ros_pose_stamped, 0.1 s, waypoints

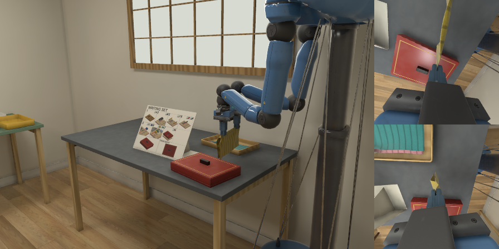R 398 -77 200, 0 0 -100, -100 0 0, 2. L 398 83 199, 0 -1 -100, -100 0 0, 2. Base. Camera -347 1509 654, 55 -80 -25, -83 -56 -2
right_pose: {position: {x: 0.3982, y: -0.0771, z: 0.2001}, orientation: {x: -0.706, y: 0.709, z: -0.001, w: 0.000}}
right_gripper: {position: 0.0019}
left_pose: {position: {x: 0.3983, y: 0.0830, z: 0.1990}, orientation: {x: 0.706, y: -0.709, z: 0.003, w: 0.000}}
left_gripper: {position: 0.0018}
base: {forward: 0.0000, left: 0.0000, turn_left: 0.000}

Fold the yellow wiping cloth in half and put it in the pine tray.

right_pose: {position: {x: 0.4007, y: -0.0798, z: 0.1989}, orientation: {x: -0.703, y: 0.711, z: 0.002, w: -0.001}}
right_gripper: {position: 0.0004}
left_pose: {position: {x: 0.4009, y: 0.0812, z: 0.1988}, orientation: {x: 0.702, y: -0.712, z: 0.002, w: -0.001}}
left_gripper: {position: 0.0008}
base: {forward: 0.0008, left: -0.0005, turn_left: -0.001}
